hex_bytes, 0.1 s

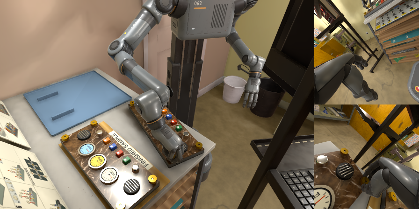R 59 603 495, -2 100 0, 77 1 -64, 17, tips 16 31 123, 25 66 124, 6 63 123, -13 41 58. L 524 691 970, -1 100 0, 27 0 96, 80, tips 17 2 123, 28 -94 124, 6 -95 125, -17 -96 121. Base. Camera 1533, 1 60 80, 100 -1 0

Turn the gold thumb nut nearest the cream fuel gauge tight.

8067FC7FF80C805A5AF838008008008008008008008008008008008008008008008008008002A0800800800800800800800800800800800800800800800
